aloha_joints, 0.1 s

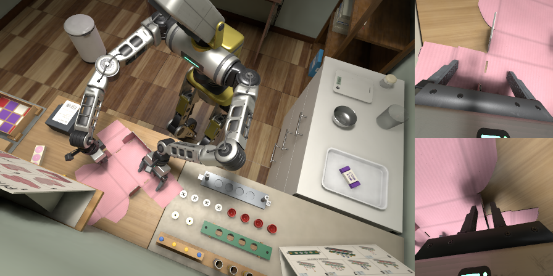R joints 87 4 -114 35 -70 76 -147, 590 -102 37, -3 1 -100, -7 -100 0, 30. L joints 92 30 -124 104 -140 54 -83, 518 118 18, 59 -4 -80, -7 -100 0, 110. Torso joints 386. Base. Camera 594 442 1057, -35 -23 -91, -65 76 6
[1.610, 0.522, -2.160, 1.814, -2.451, 0.943, -1.447, 1.00, 1.520, 0.066, -1.987, 0.615, -1.229, 1.318, -2.561, 0.27, 0.386, 0.000, 0.000, 0.000]

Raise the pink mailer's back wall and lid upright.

[1.579, 0.508, -2.173, 1.772, -2.448, 0.913, -1.456, 1.00, 1.507, 0.044, -1.984, 0.566, -1.225, 1.329, -2.585, 0.27, 0.385, 0.000, 0.000, 0.000]
